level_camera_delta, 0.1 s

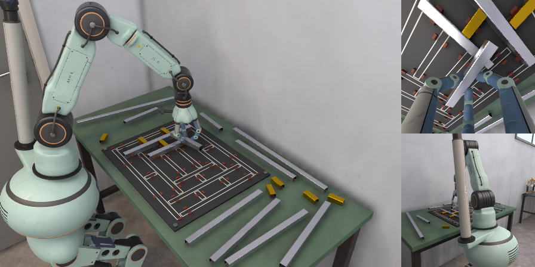R -81 782 1137, 0 100 1, 66 -1 75, 28, tips 0 -18 147, 20 14 147, -20 13 147. Base. Camera 844, -2 56 83, 100 3 0

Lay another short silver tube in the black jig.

R507504469499515499485t500510495i498493498m503493498 B500500500
